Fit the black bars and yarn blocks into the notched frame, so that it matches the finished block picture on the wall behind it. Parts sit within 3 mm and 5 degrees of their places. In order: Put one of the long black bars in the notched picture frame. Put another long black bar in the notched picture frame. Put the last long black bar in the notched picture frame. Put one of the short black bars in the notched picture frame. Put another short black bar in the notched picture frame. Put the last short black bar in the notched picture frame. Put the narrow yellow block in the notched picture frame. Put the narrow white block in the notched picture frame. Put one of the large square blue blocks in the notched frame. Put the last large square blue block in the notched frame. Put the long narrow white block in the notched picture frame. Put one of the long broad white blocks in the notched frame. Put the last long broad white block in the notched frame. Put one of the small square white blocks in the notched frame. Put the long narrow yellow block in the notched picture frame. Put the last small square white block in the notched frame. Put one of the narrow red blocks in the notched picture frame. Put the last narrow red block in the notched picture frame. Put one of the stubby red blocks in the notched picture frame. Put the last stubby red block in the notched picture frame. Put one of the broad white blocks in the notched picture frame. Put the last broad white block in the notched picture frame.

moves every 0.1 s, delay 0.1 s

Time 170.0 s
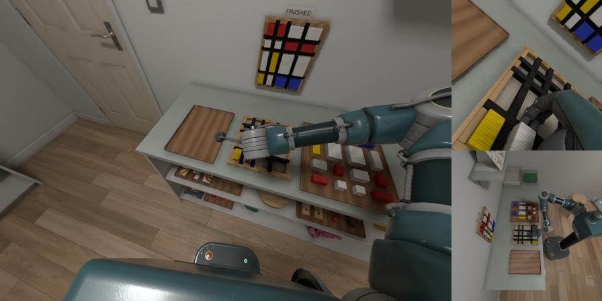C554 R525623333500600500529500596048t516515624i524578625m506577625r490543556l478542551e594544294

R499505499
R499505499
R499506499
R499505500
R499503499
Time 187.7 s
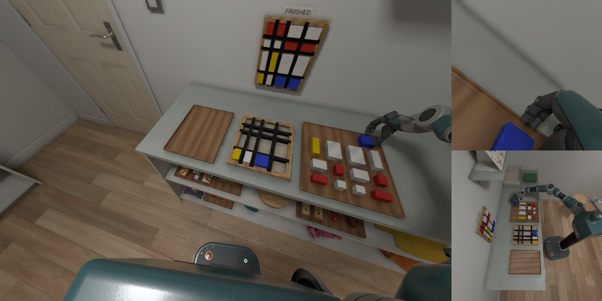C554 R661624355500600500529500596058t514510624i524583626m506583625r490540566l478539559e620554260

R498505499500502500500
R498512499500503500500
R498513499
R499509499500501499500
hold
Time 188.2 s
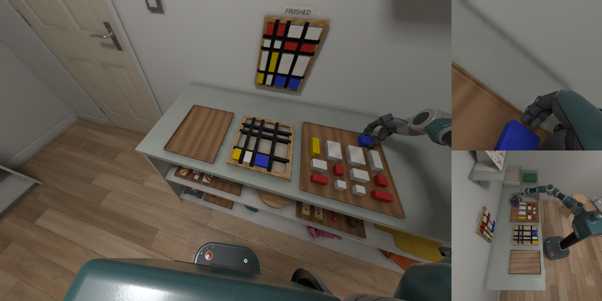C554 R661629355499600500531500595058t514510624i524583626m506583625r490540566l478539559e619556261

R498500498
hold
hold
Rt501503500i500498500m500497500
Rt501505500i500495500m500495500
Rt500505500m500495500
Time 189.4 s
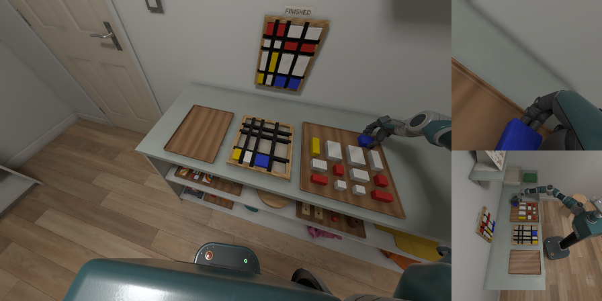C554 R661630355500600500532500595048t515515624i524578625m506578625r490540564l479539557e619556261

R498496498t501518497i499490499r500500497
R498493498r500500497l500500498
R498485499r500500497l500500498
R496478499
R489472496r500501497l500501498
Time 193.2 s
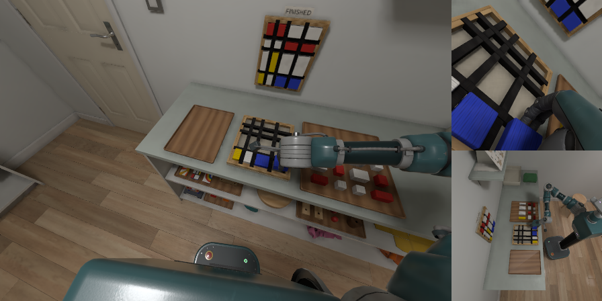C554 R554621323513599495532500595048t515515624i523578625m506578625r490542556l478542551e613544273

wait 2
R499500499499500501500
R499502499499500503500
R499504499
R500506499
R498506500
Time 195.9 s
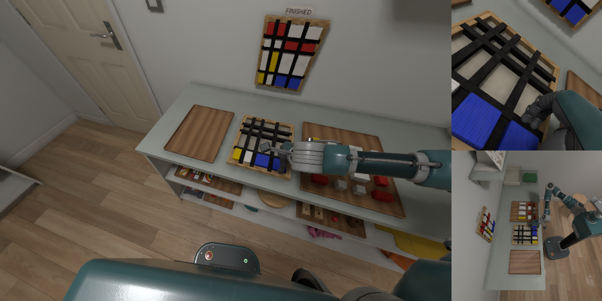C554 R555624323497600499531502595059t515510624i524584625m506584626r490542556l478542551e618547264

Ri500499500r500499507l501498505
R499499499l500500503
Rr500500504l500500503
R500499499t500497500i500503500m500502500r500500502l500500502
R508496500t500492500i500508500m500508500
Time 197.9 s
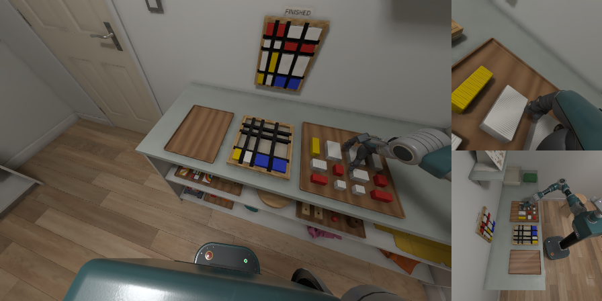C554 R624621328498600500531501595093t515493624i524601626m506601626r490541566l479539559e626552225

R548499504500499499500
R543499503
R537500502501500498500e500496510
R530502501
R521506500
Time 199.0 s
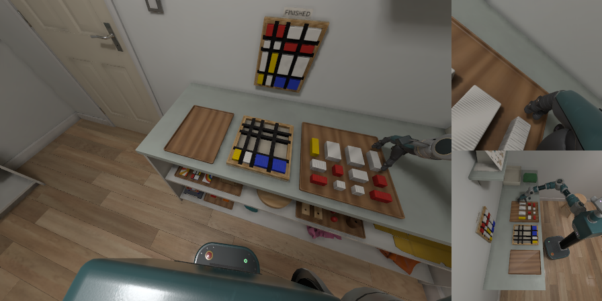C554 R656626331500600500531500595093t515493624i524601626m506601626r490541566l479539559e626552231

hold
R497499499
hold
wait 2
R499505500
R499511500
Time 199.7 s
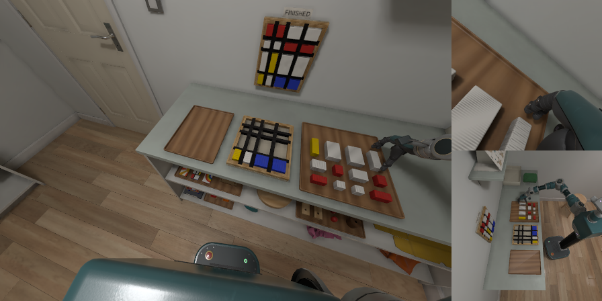C554 R655626331500600500531500595093t515493624i524601626m506601626r490541566l479539559e626552231

R499512500
R498509499
R498504499500500500500
hold
hold
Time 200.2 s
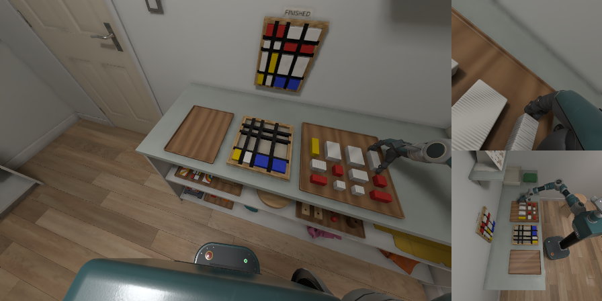C554 R656631331500600500531500595093t515493624i524601626m506601626r490541566l479539559e626553233

Rt500502500i500498500m500498500
Rt500505500i500496500m500496500
Ri500496500m500496500
Rt500504500i500496500m500496500
Rt500499500i500502500m500501500
Rt501508501i500498500m500498500
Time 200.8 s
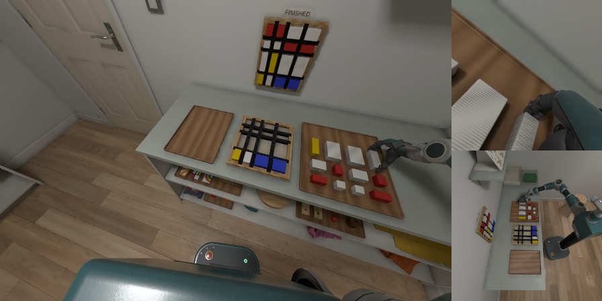C554 R656631331500600500531500595087t515496624i524597626m506597626r490541566l479539559e626553233

Rt501515502i499494501m500495500r500500497l500500498
Rt501520502i499491502m500490500
Ri499491502r500500497l501500497
R499497499t500517501i500490501m500490500r500500497
R499493499r500500497l501501497
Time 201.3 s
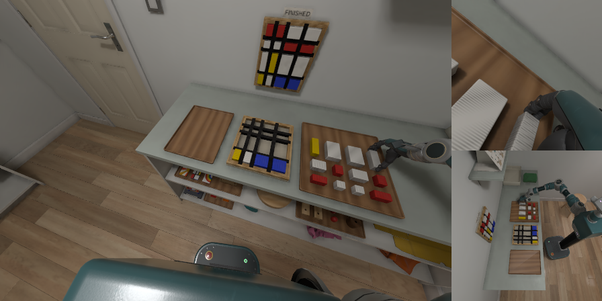C554 R656631331500600500531500595084t515499625i523598626m506597625r490540563l479539557e626553233

R498485499r500500497
R496478499
R488472501t500518501r500501497l500500498
R477471503
R463479506
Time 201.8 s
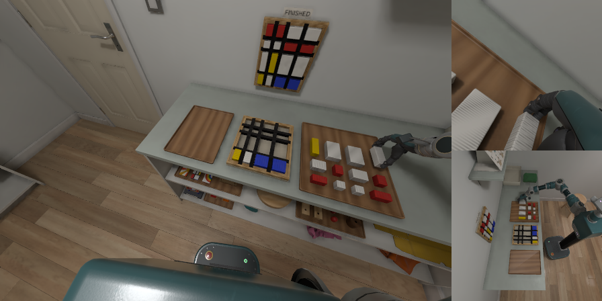C554 R654622331500600500531500595084t515498625i524597626m506597625r491541559l479540554e626552230

R452490508r499501498l500501499
R446498510
R445500510
R445499510r500501499l500501499
R445499509
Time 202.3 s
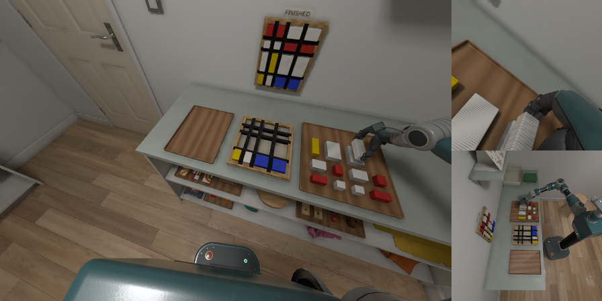C554 R630617336500600500531500595084t515498625i524597626m506597625r490542557l479541552e626551231

R445499509
R445499510
R445499510
R445499510
R446499509
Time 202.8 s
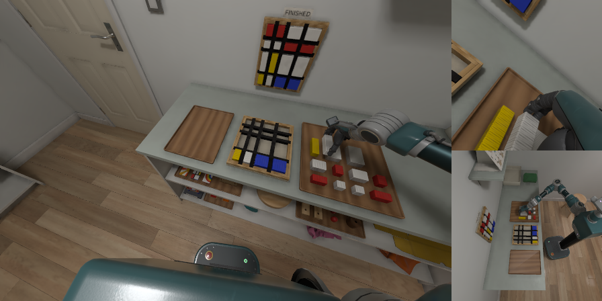C554 R599617342500600500531500595084t515498625i524597626m506597625r490543556l478542551e625551245

R446500509
R445499510e483479543
R445499510e479476546
R446497510500500500500e478486542
R445500508e477497540
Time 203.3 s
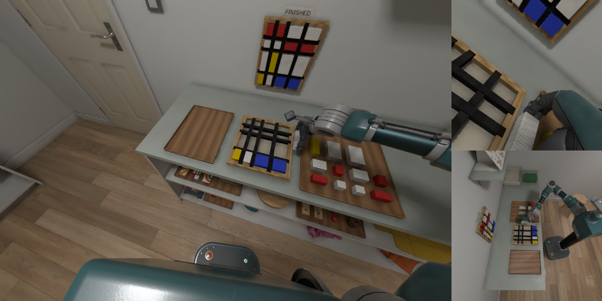C554 R570616348500600500531500595084t515498625i524597626m506597625r490543556l478542551e616544267

R446499509e475498539
R446499509e470499540
R445499509e468499538
R446500509e464501537
R449499509e465500532
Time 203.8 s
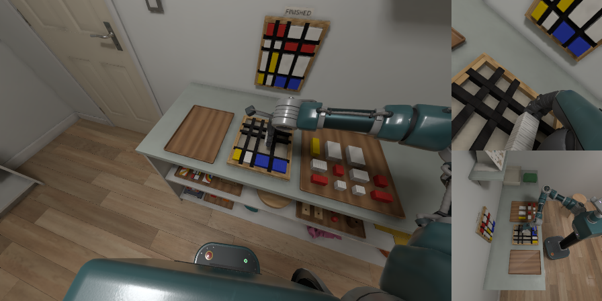C554 R545616353500600500531501595084t515498625i524597626m506597625r490543556l478542551e604543285

R454500507
R462504505
R470509504
R481513503
R491514501
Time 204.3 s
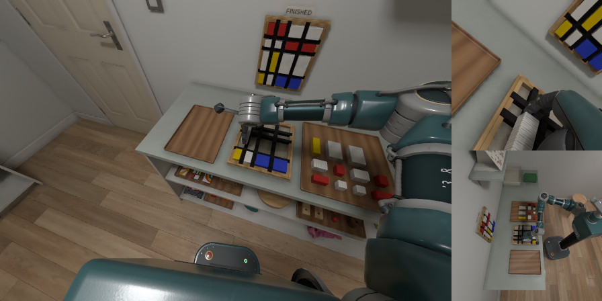C554 R523618357500600500531501595084t515498625i524597626m506597625r490543556l478542551e588544299

R497509500
hold
hold
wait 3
R500500499
hold
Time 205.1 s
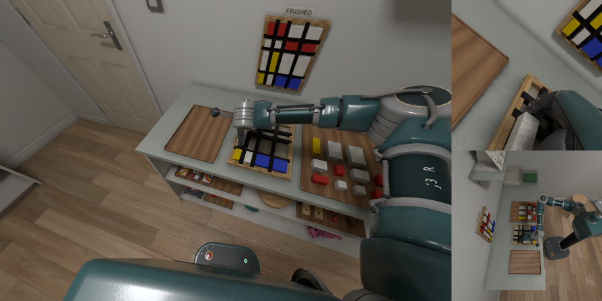C554 R521622357499600500531501595084t515498625i524597626m506597625r490543556l478542551e586547300

hold
hold
R499501499500500498500t501517501
R500503499500500497500
R499504499e494498503
R499505499500500499500e496498502
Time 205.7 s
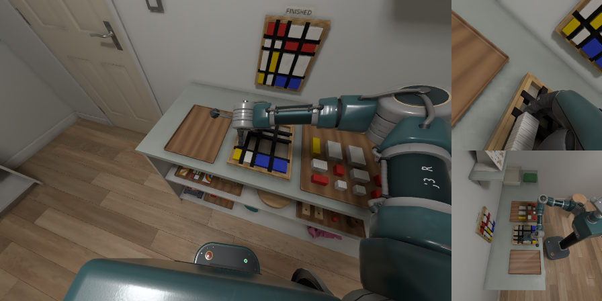C554 R521623357502600500531500595084t515498625i524597626m506597625r490543556l478542551e585547301

R499505499e499504501
R499505499e499507501
R500505499e500504500
R499506499
hold
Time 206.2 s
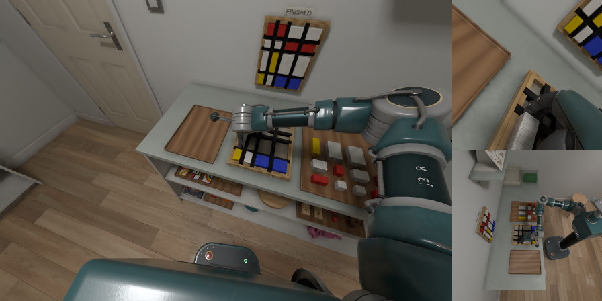C554 R521626357502600499531500595084t515498625i524597626m506597626r490543556l478542551e584548301

hold
hold
Rt500509501i500495501m500495500
Rt501500500i500500501m500499500
Rt500499500i500501500m500501500
Rt500499500i500501500m500502500
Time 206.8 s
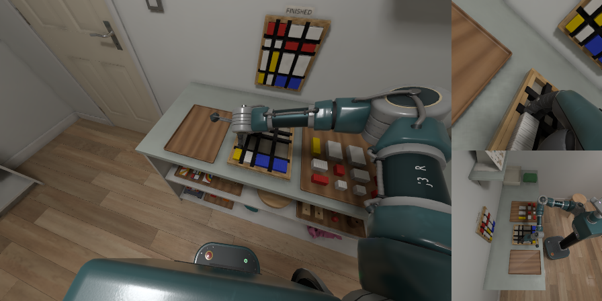C554 R521626357502600500531500595087t515496624i524598626m506598625r490543556l478542551e584548301

R500500500t500499500i500502499m500503500
R500499500t500499500i500502500
R499497500m500502500
R499494499
R499491499t500499500r500498503l500500503
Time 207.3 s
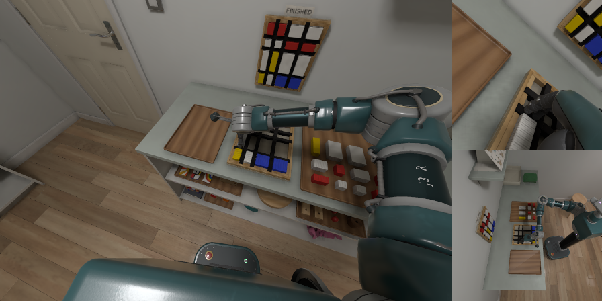C554 R521625357502600499531500595091t515494624i524600626m506601625r490543556l478542551e584548301

R500488499r500498506l500499503
R507488498t500499500i500501500l501498506
R517490497l500499503
R530494496r500500502l500500503e524493484
R540497495r500500502l500500502e531495478
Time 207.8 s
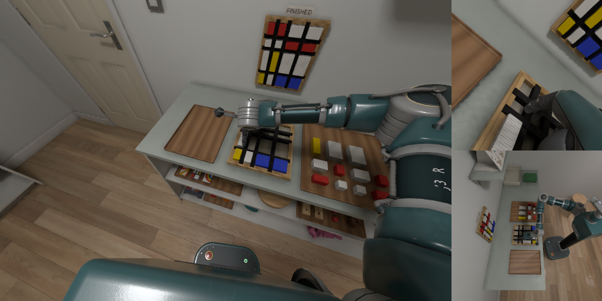C554 R526621357502600500531500595093t515493624i524601626m506601625r490541562l478540556e588545299

R548499494r500500502e536498472
R552500493r500500502e538499467
R554500492500500501500r500500502l500500501e536500464
R554499493r500500502e534500462
R554500493l501499501e529501463
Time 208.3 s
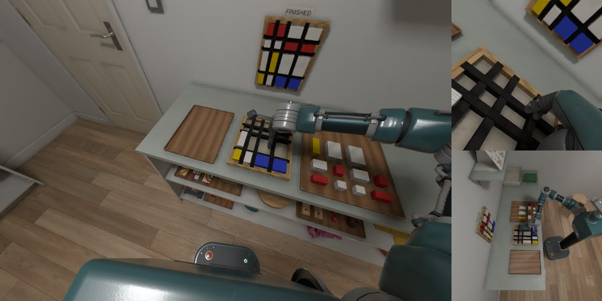C554 R556621353501600500531500595093t515493624i524601626m506601625r490540566l478540559e609545279

R554500493e526502462
R554500493500501500500e524503461
R553499493e520502463
R550499493
R546500494500500501500
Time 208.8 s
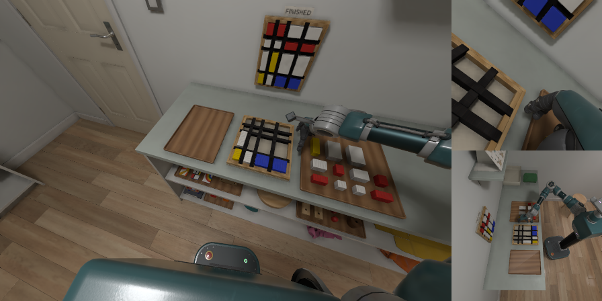C554 R582621350501600500531500595093t515493624i524601626m506601625r490540566l479539560e619545263

R539501495
R532503495
R521507496
R513510497
R505507499
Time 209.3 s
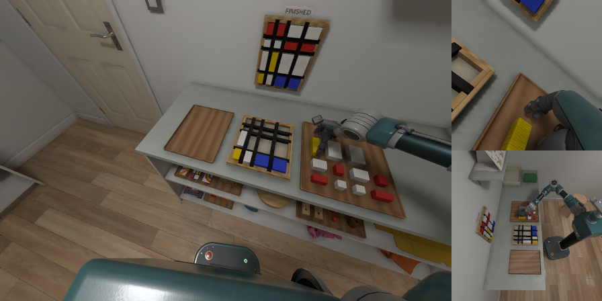C554 R600624348500600500531500595093t515493624i524601626m506601625r490540566l479539560e623548251

hold
hold
hold
hold
R499505499
R499511498e499499503
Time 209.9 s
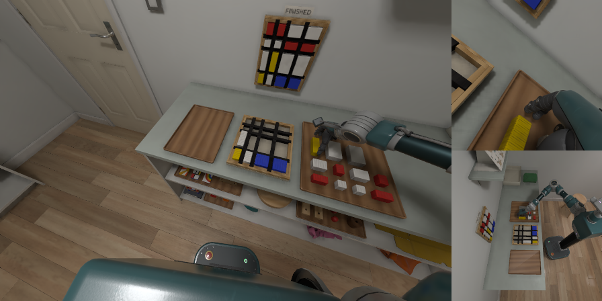C554 R600624348500600500531500595093t515493624i524601626m506601625r490540566l479539560e623548251

R499513498e499501504
R498509499
hold
R499501499
hold
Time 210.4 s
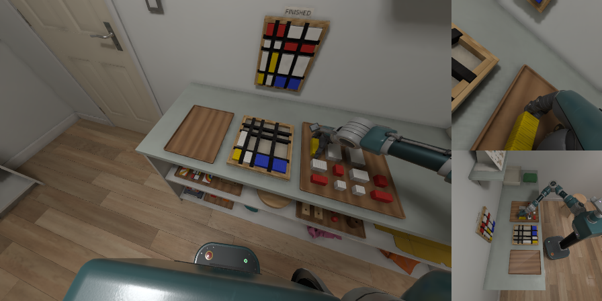C554 R600630348500600500531500595093t515493624i524601626m506601625r490540566l479539560e623549253

hold
Rt500505500i499496500m500495500
hold
Rt500505500i500496500m500495500
Rt500503501i500501500m500499500
Rt500510502i500497501m500496500r500500498l500500499
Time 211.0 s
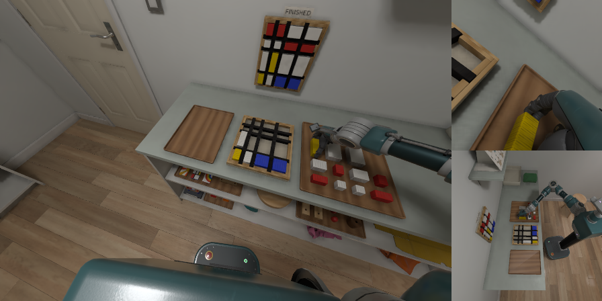C554 R600630347500600500531500595087t515496624i524598626m506597625r490540566l479539560e623549253

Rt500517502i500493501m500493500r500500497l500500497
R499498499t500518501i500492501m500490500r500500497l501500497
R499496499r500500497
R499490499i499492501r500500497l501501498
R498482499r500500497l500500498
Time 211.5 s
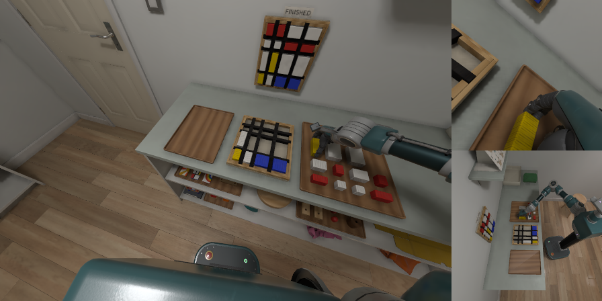C554 R600629347500600500531500595084t515499625i524598626m507597625r490540562l479539556e623549252

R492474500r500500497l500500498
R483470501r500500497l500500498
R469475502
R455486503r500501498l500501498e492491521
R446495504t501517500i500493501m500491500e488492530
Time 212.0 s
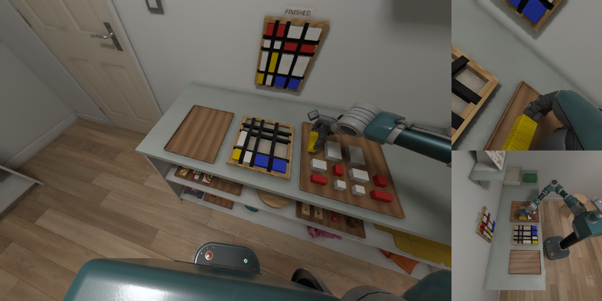C554 R591617348500600500531500595069t515508626i523592626m506591625r490540558l479540553e622546253

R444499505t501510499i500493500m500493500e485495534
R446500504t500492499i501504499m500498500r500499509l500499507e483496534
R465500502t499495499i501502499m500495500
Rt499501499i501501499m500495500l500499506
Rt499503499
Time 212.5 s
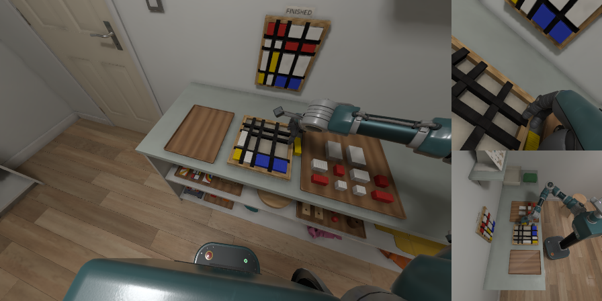C554 R568616350500600500531500595058t515513624i524590626m506582625r491540566l479539559e616543268

R499499499t500495500i500496500m500503500
Rt500487500i500502500m500511500
Rt500483500i500509500m500516500
R499500499t500484500i500513500m500516500
hold
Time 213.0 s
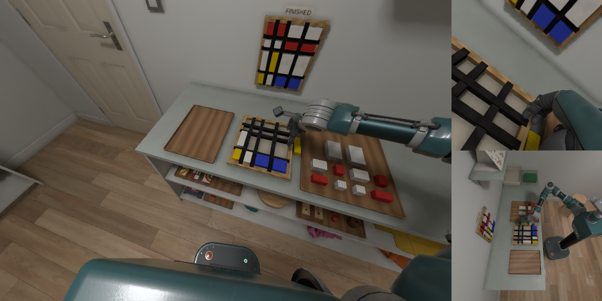C554 R568616351500600500531500595079t515500624i524594626m506594626r491540566l479539560e616543269

hold
hold
hold
R508499499500499500500
R518499499500497500500
R525500499500496500500
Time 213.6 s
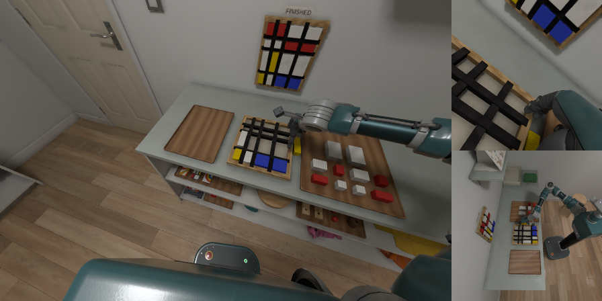C554 R569616350500600500530501595093t515493624i524601626m506601625r491540566l479539560e616543267

R525501499501496499500
R520503499501496499500
R513505499500497500500
R507504499
hold
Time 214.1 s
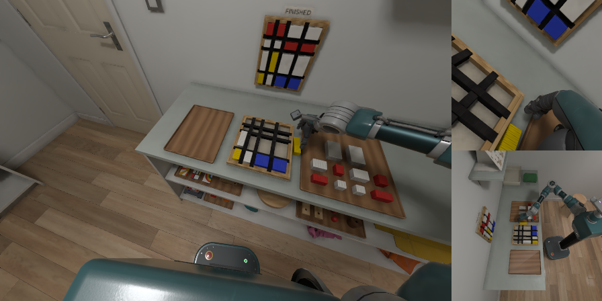C554 R580618350500600500524500597093t515493624i524601626m506601625r491540566l479539560e620545260

hold
hold
hold
R507499497
R517500495500501500500e504498489
R528499493500502500500
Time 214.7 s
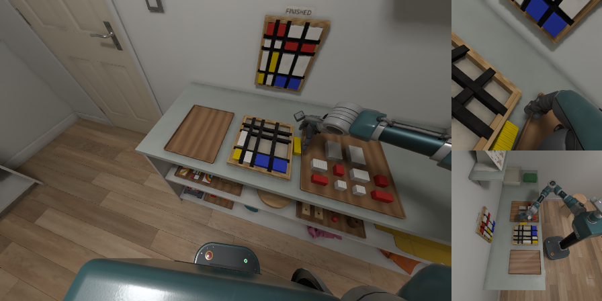C554 R585618349500600500524500597093t515493624i524601626m506601625r491540566l479539560e621544257

R534499492500503500500
R541499490500503500500
R544499489500503500500
R543499489
R538501490501502499500
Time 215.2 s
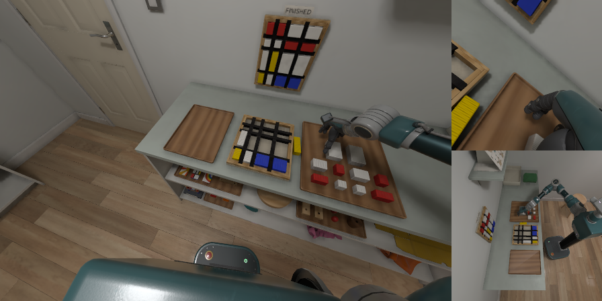C554 R604618345500600499529501596093t515493624i524601626m506601625r491540566l479539560e624546247

R531505492501503499500e503503486
R524509494e501501494
R514512496
R507513497
R502508498
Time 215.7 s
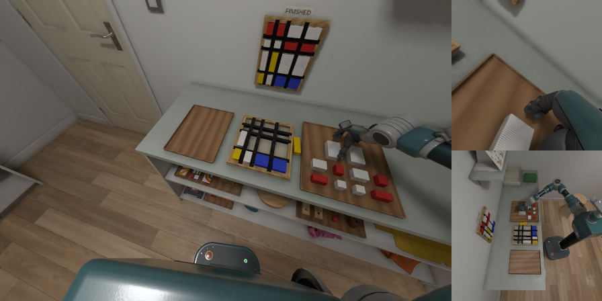C554 R617622342500600500531500595093t515493624i524601626m506601625r491540566l479539560e625548240

hold
hold
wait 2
R498501501
R498504502
R498507502
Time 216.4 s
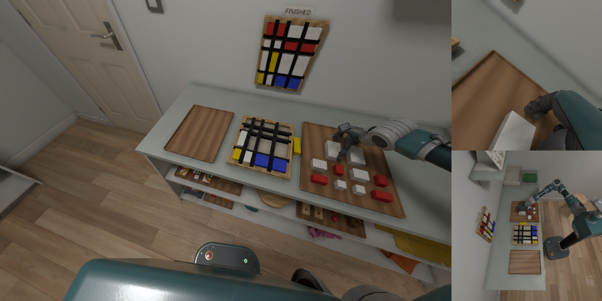C554 R618624342500600500531500595093t515493624i524601626m506601625r491540566l479539560e625549241

R498509500
R498509499
R499508499
R499504499
hold
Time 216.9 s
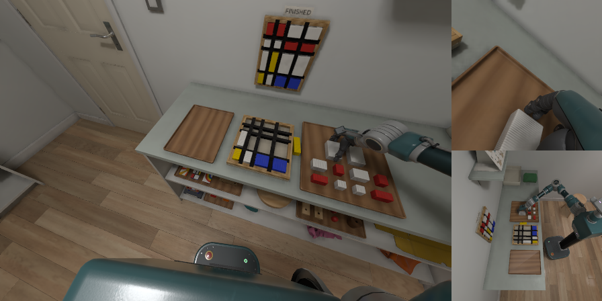C554 R618629343500600500531500595093t515493624i524601626m506601625r491540566l479539560e625550243

hold
Rt500503500i500498500m500498500
Rt500505500i500496500m500495500
Ri500496500
Rt500499500i500498500m500495500
Rt500504501m500499500r500501499
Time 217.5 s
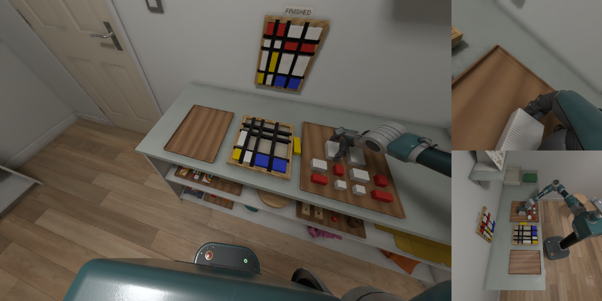C554 R618629343500600500531500595087t515496624i524598626m506598625r491540566l479539560e625550243

Rt500513502i499497501m500497500r500500498l500501498
Rt501520502i499493501m500494500r500500497l501500497
Rt501519501i499491501m500492500r500500497l501500497
Rm500491500r500500497l501501497
R499497499t500517501r500500497l500500498
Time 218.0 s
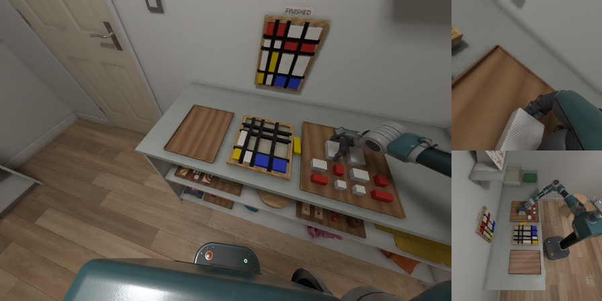C554 R618629343500600500531500595084t515498625i524597626m506597625r491540563l479539557e625550243

R499493499r499500497l500500498
R498485499r499500497l500500498
R496477500
R486471501r500501497l500501498
R473471502499500499500
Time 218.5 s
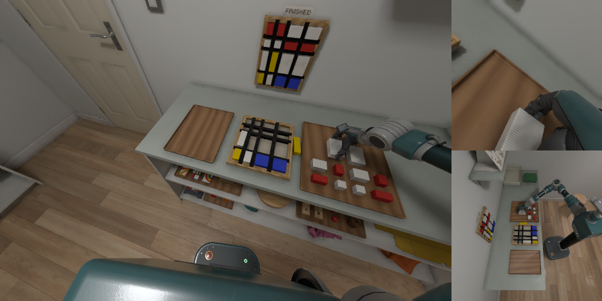C554 R617622343500600501531499595084t515498625i524597626m506597625r490540559l479540553e625549241

R458481503499500498500e496491516
R446493504499500497500r500501499l500501499e494489525
R442498505499500497500
R441499505499500497500
R442500504499500497500t500516501r500502499
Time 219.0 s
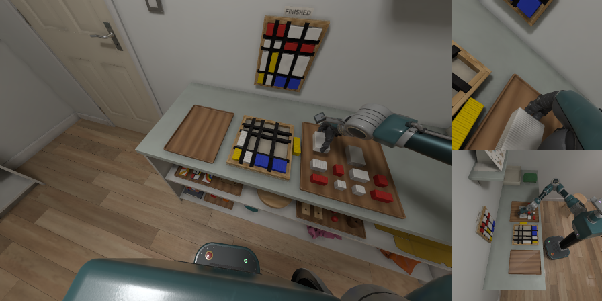C554 R593616345504600499531500595084t515498625i523597626m506597625r490541557l478542551e622544254

R442500504499500497500e481493542
R441500504499500497500e477491544
R442498504499500497500e473492544
R445499503499500497500
R450500503499500498500
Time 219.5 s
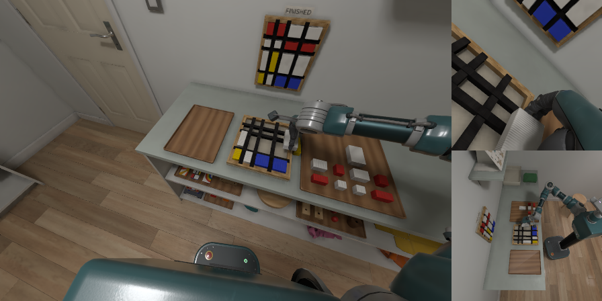C554 R565616348510599497532500595084t515498625i523597626m506597625r490543556l478542551e613541273

R458503503499500498500
R466506502
R478511501e482503518
R488513500e490504510
R495509500
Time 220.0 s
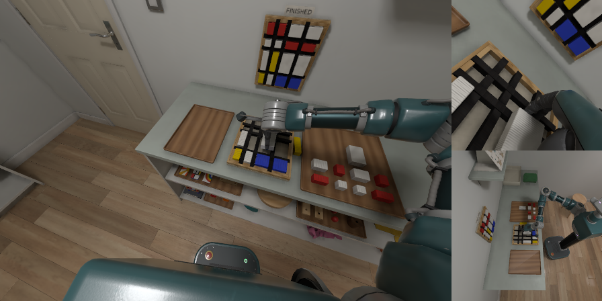C554 R546619349513599496532500595084t515498625i523597626m506597625r490543556l478542551e600541288

hold
R499499499
R499499499500500499500
R499499499
hold
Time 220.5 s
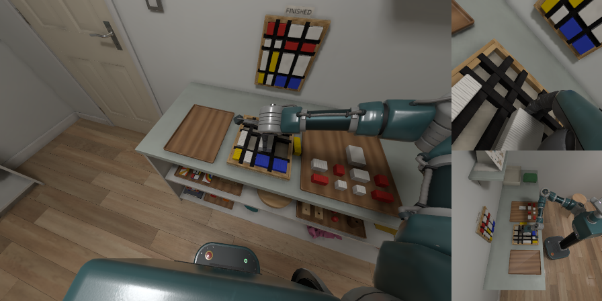C554 R545621349513599496532500595084t515498625i523597626m506597625r490543556l478542551e599542290

hold
R500501499
R500502499501499500500
R500505498
R499506498
R498506499
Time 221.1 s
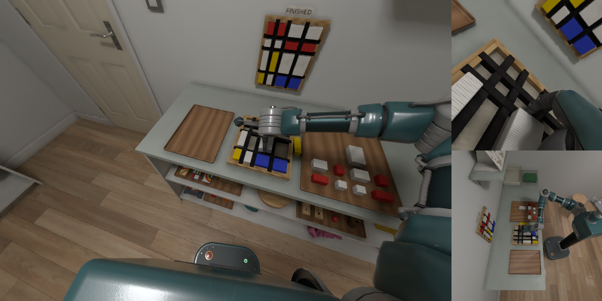C554 R545623349513599496531499595084t515498625i523597626m506597625r490543556l478542551e599543290

R497504500
R498504500
R499504499
R502504498502500507500
R504504498504500513500
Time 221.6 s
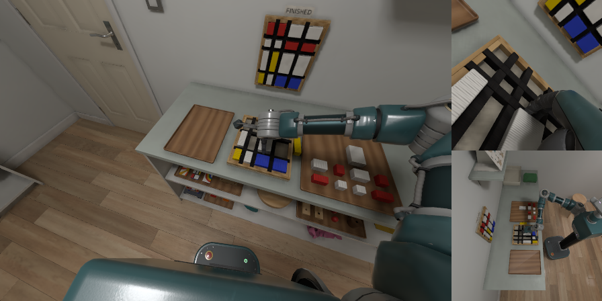C554 R545626349512599497531499595084t515498625i523597626m506597625r490543556l478542551e599545290

R504503498504500510500i501491501m499491500
R501500499502500504500
hold
hold
Rt500513501i500494501m500494500
